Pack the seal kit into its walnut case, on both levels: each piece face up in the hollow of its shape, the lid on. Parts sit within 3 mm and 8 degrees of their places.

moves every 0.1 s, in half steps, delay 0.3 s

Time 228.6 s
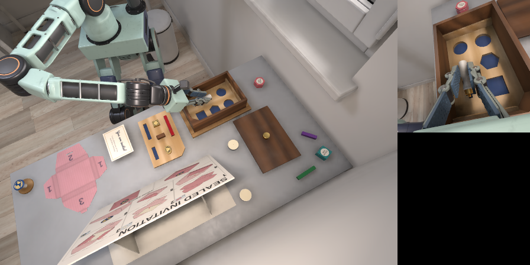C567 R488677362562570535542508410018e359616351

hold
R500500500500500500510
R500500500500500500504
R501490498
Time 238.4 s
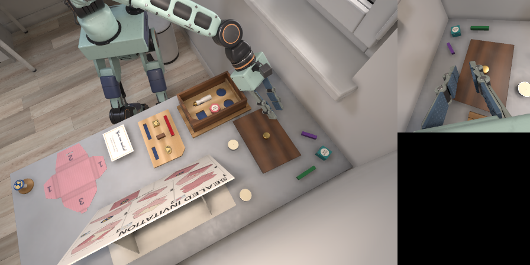C567 R549656334555573459440500420028e431567378

R562550476498482495500
R549542484497486497500
R534530489497492497500
R517516494499496497500
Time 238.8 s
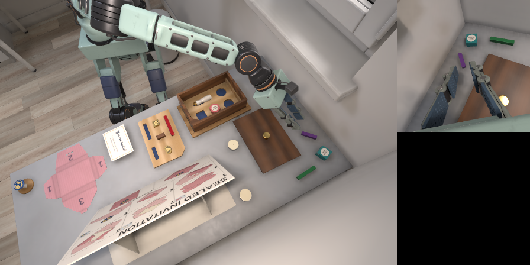C567 R568666327563571469456500410028e442593369

R505506498
hold
hold
hold
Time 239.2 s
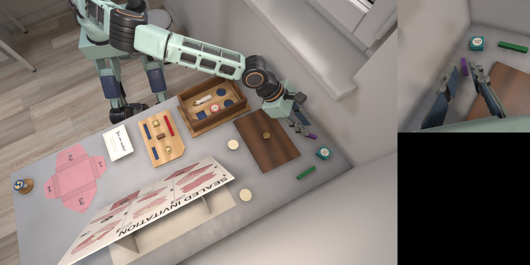C567 R572670325565570471460499408028e445601369

R510512495
R520522492
R527532491
R526528488498500499500
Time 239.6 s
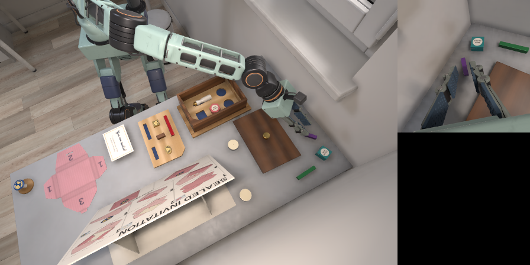C567 R572671325565570471460499408028e445601369

R521524490
R515516495
R508508496
hold
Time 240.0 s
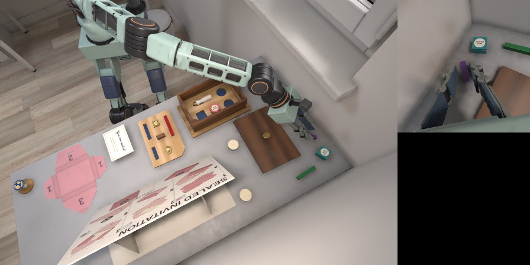C567 R578677323565570471460499408028e450610372

hold
hold
R498498499500500500472
hold
R500500500
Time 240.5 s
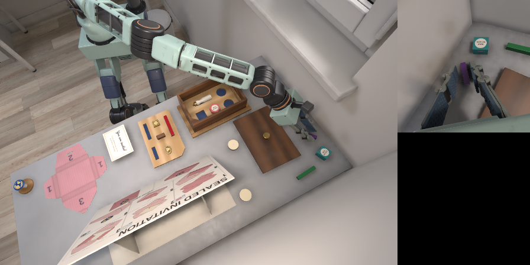C567 R579678323565570471460499408028e453614374

hold
hold
hold
hold
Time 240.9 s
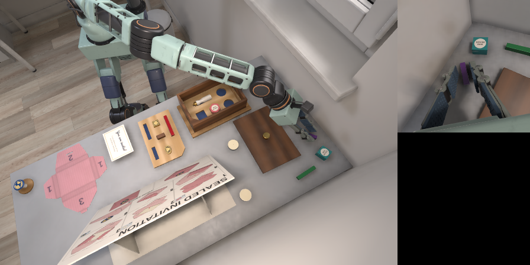C567 R579678323565570471460499408028e453614374

hold
hold
hold
R494492500
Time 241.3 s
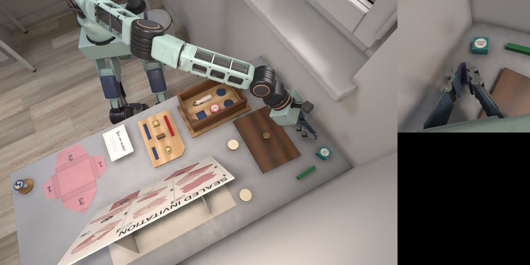C567 R579678323565570471460499408011e453614374

R480478497500504500500
R461460496500506500500
R442448496499508502500
R429436495499512502500
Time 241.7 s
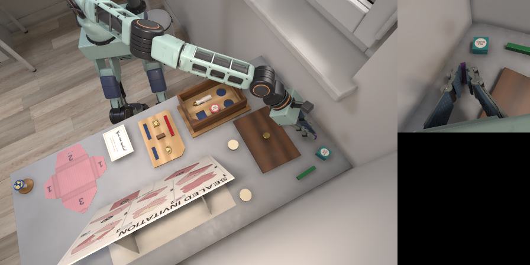C567 R578677323565570471460499408011e451611373

R421428495499514502500
R417426493499512502500
R415424492499512502500
R411432493499514504500
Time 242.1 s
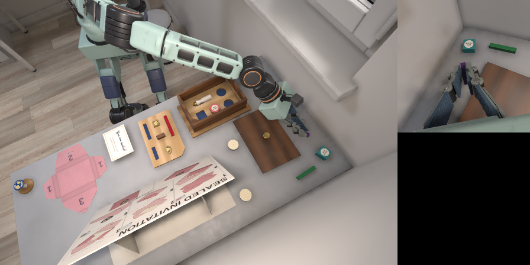C567 R565665322563569465453498412011e438589369

R405450493499516504500
R398474493499518502500
R391494490499518502500
R388506491499518504500
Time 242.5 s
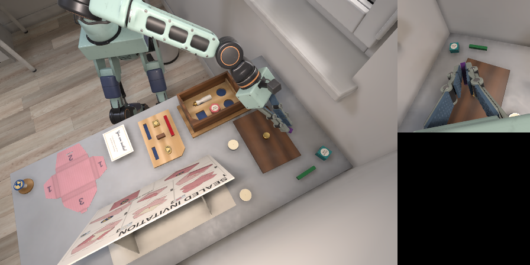C567 R546650320558569458444496417011e424568372

R388510491499518504500
R390508492497518501500
R388508491497520501500e456462528
R388510491499520504500
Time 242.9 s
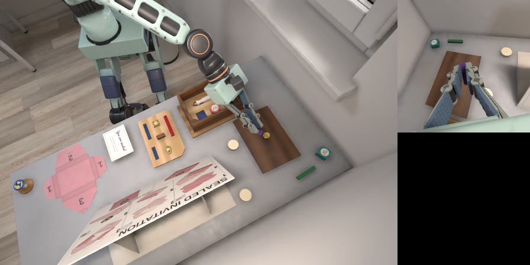C567 R525649318553569451435495424011e416557379

R389510489499518504500
R391510490499518502500
R390514492497518501500
R395526491497518501500
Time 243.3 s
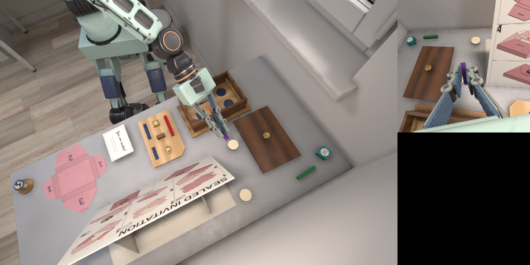C567 R500650317544569443425493434011e406548386

R401542491499518502500
R405554493499516502500
R405558493497516501500
R409556492497514501500
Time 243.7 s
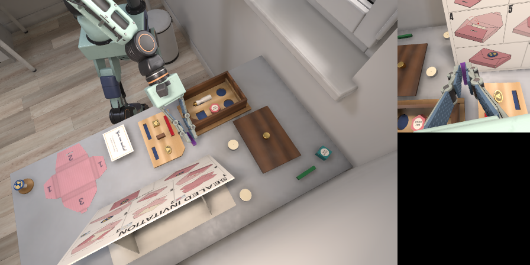C567 R476654315536568436417492445011e397544389

R419552494499512502500
R436542496499512502500
R450532497499510502500
R471518498
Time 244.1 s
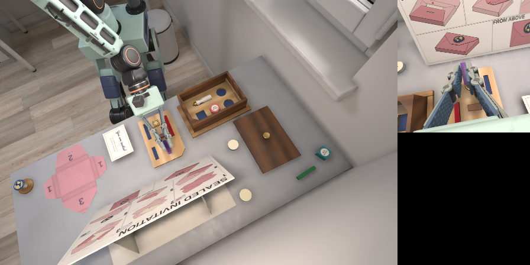C567 R455666313528567432411491455011e388548382

R487508500
hold
hold
hold
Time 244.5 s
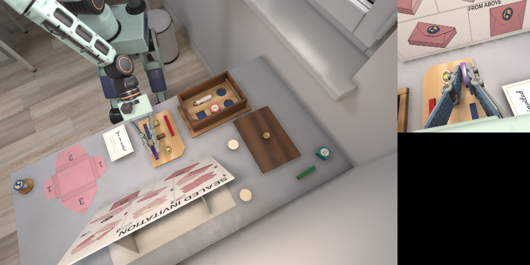C567 R444673312523567430409490460011e384552378

R500506500
R501514498
R501516498
R500510500
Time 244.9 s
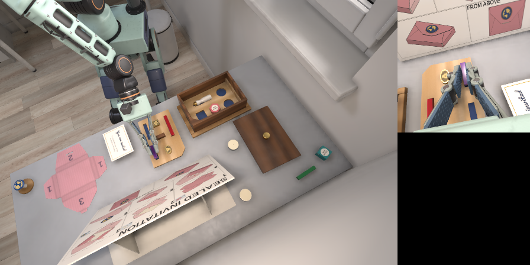C567 R444674312523567430409490461011e383552377

R501506504
R502502505
R502504505
R502504501
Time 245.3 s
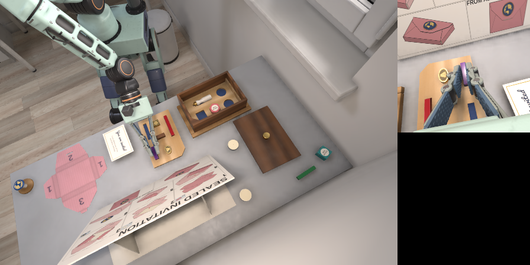C567 R444676312523567430409490461011e383555375

R497504497507500492500
R496504494514500484500
R496502494513500488500
hold
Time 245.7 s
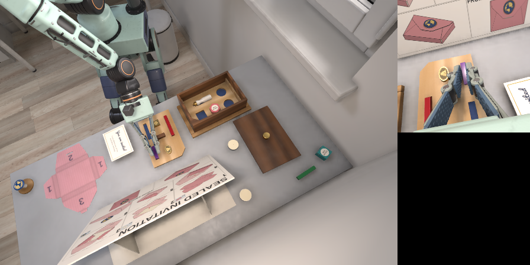C567 R444677313523568430409491460011e384555374

hold
hold
R500500500500500500510
R500500500500500500506
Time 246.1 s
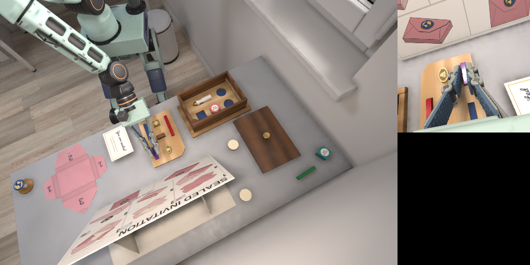C567 R443678312528571435408500460011e378555375

hold
hold
hold
hold
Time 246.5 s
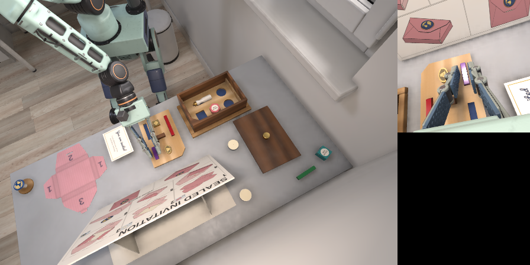C567 R443678312528571435408500460019e378555375

R495488502
R489466507
R476448514
R456442522
R446448525
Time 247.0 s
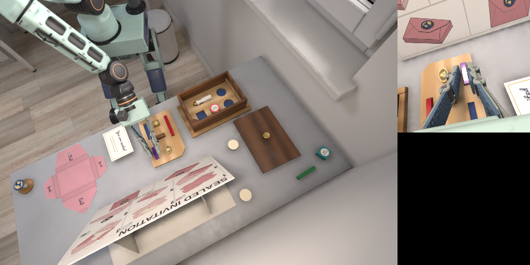C567 R443677312528571435408500460017e378554376

R451464524
R466482517
R485494507
hold
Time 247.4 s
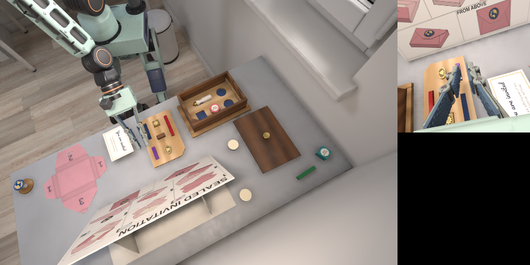C567 R434665316528571435408500460017e375543391

hold
R498500499
hold
hold
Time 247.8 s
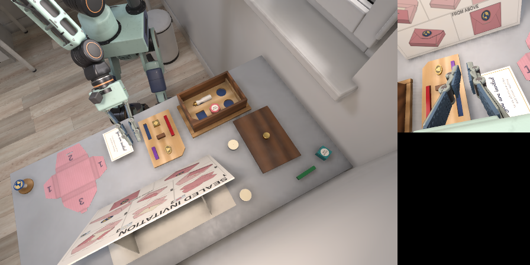C567 R430663319528571435408500460017e373541397

B501502500
B505507500
B510515500
B514522500
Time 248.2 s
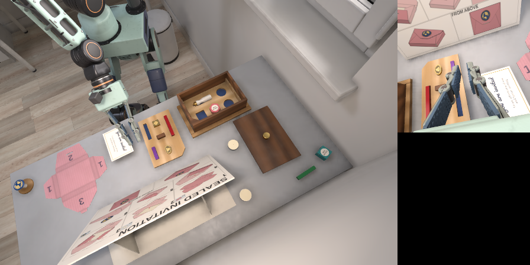C567 R430663319528571435408500460017e373541397

B517528500
B519530500
B520532500
B519530500
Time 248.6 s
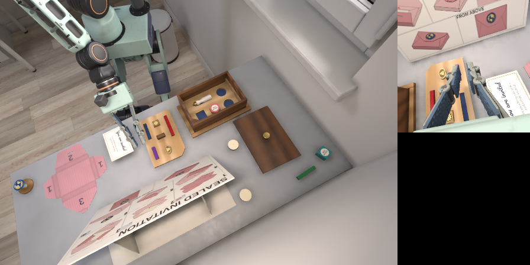C567 R436663315528571435408500460017e379541394

B517526500
B513520500
B509514500
B504506500
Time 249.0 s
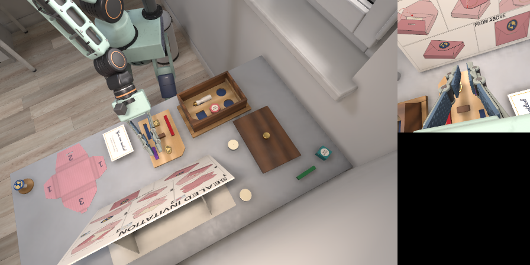C567 R452663307528571435408499460017e396541385

hold
hold
hold
hold
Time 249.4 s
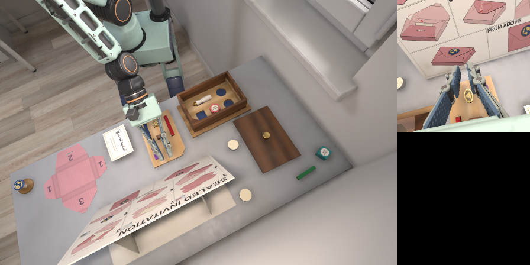C567 R457663305528571435408499460017e400541383

R520500509500500500540
R543500522500498500540
R567502533500498500540
R579502542500498500540
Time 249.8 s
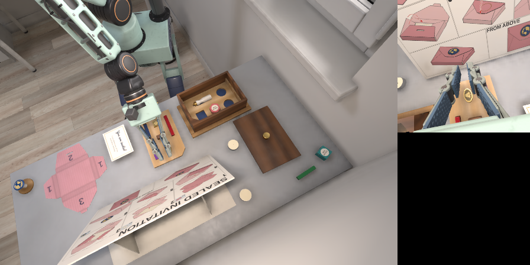C567 R457663305528571435408500460017e401541383

R590502546500496500540
R595502548500496500537
R598502547500496500500
R599502543
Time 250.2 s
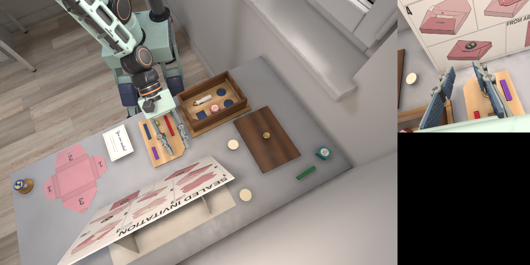C567 R472663313529571436409500459056e411540381

R600500535500496500500
R605502528
R603502514500496500500
R607502503501496498500
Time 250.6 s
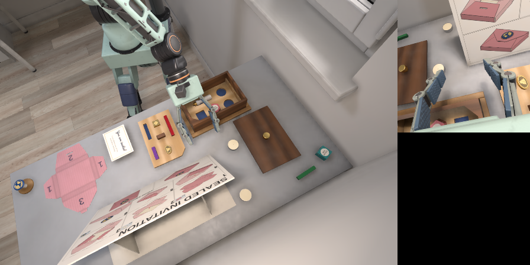C567 R491663321530571436410499457086e421542378

R608502491501496498500
R604502478500496500500
R600502464498494499500
R596500454
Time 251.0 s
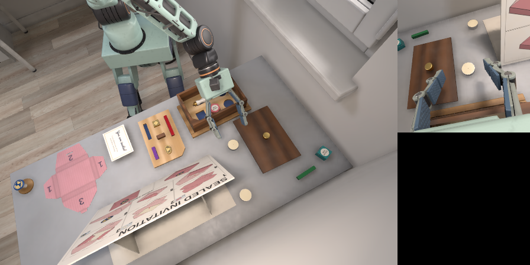C567 R518663324532571437411499455086e438551370

R592500446499496497500e542554466
R592500442
R589500437501496498500
R588502439499494497500
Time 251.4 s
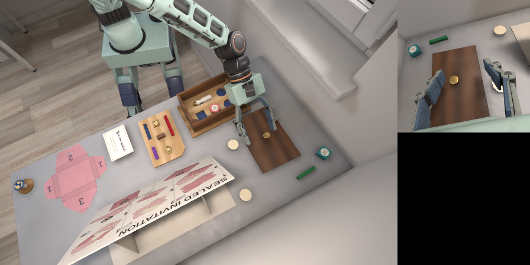C567 R537664318533571437412499453086e447559365

R581508440
R567516450499498497500
R545524465499498497500
R520530480
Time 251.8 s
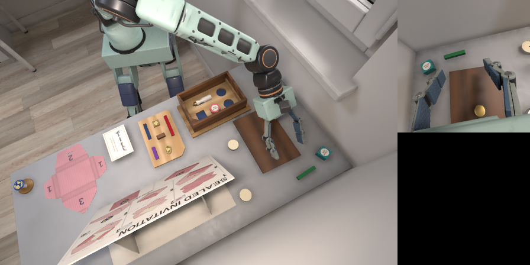C567 R557664305535571439413499450086e457572359

R506518489
R501504496
hold
hold
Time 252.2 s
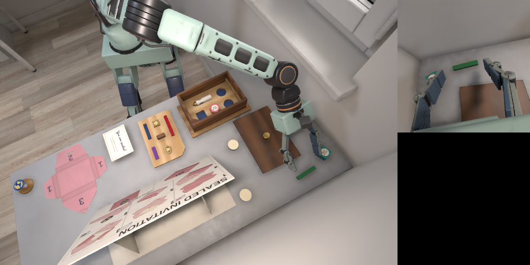C567 R567670298535571439414499449086e465583357

hold
hold
R504512489
R510522478
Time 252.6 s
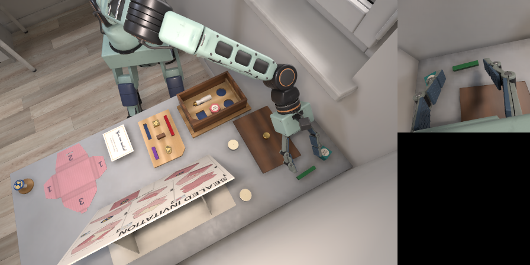C567 R568670297536570439414500449086e465584357

R513530475
R513528477
R509522480
R507516486
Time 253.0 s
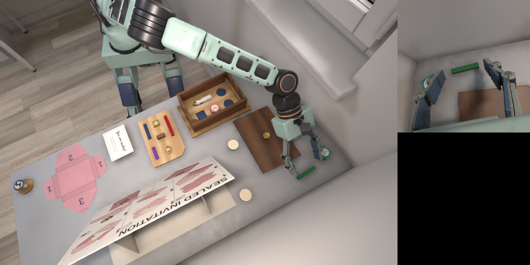C567 R569674294536570439414500449086e466587356

R505508493
R501502496498500499500
R500498500
hold
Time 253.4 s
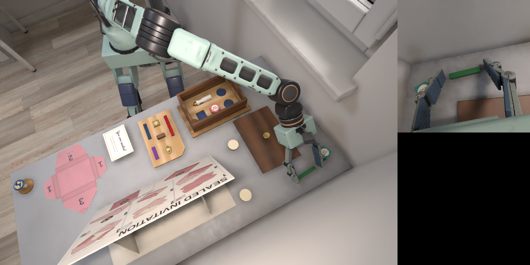C567 R571678291536570439414500449086e469593355

R500500500500500500474
hold
hold
hold
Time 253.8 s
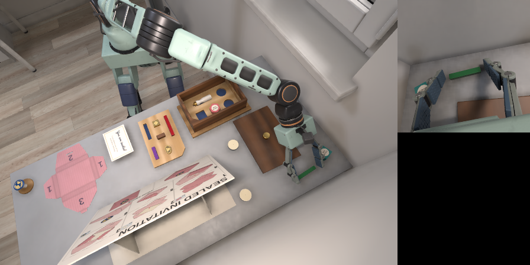C567 R571678290536570438414499449086e469593356

hold
hold
R500498500
R495482502500502500500
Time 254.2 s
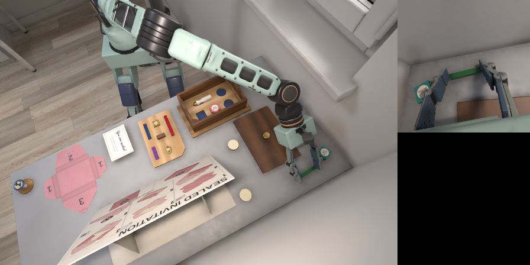C567 R571678290536570438414499449069e469593356

R484466509500506500500
R458462521500516500500
R433470531498526499500
R413476539497532501500
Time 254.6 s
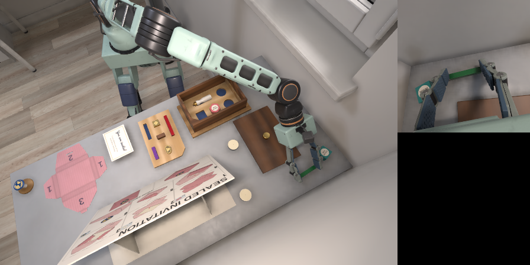C567 R570675291536569437413500450069e469592356

R402480545499536502500
R398484546499540502500
R398484546499540504500
R395484547499540504500e486462520
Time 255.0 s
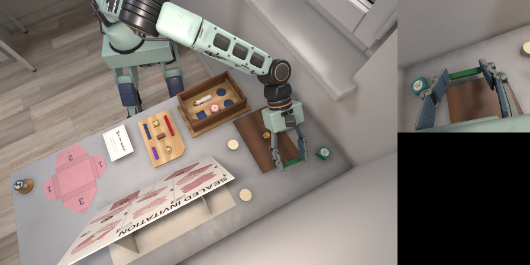C567 R555669298524568431405500468069e464579359

R395484547497540501500e485466518
R395486542497542501500
R396486541499542502500
R394484538499540502500
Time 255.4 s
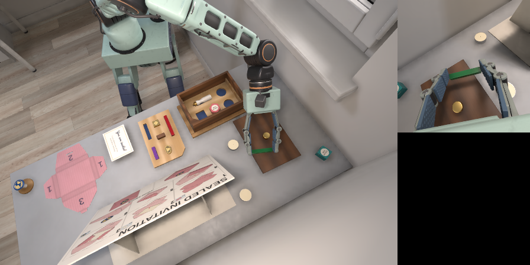C567 R530665309501567426400500499069e459566365

R395484536499540504500
R391484535497542503500
R392484533497542501500
R392484528499540502500
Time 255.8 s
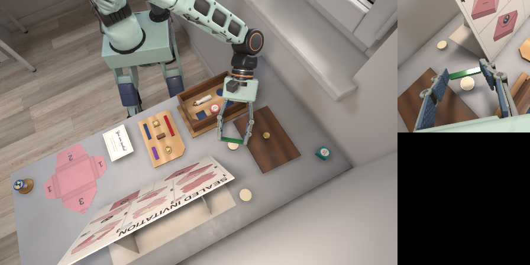C567 R510662317482566427403501525069e456561368

R390484526499540502500e468478507
R391484524499540502500e464478506
R390484521497540501500
R391484520497540501500
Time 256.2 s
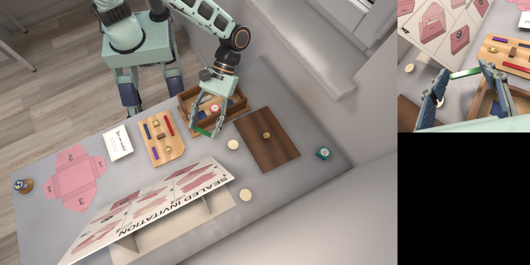C567 R484658324459565436416501555069e448553373

R391484520499540502500
R391486520499540502500
R393494518497538501500
R404520518497536501500e473500488
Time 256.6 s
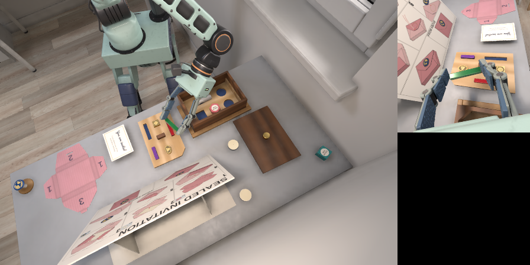C567 R460654329442564449436503577069e440547376

R420550515500530500500
R454572509500516500500
R482578504500506500500
R497564501
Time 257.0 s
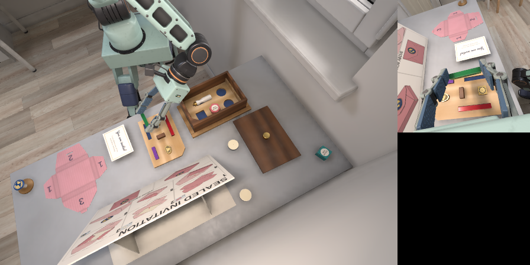C567 R440657332432563463455504589069e435545377

R502546501
R502524501
hold
hold
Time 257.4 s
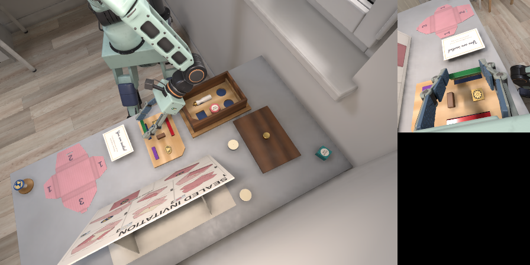C567 R436673333430563467460504592069e439555365

hold
R501506498
R503512499
R503514499
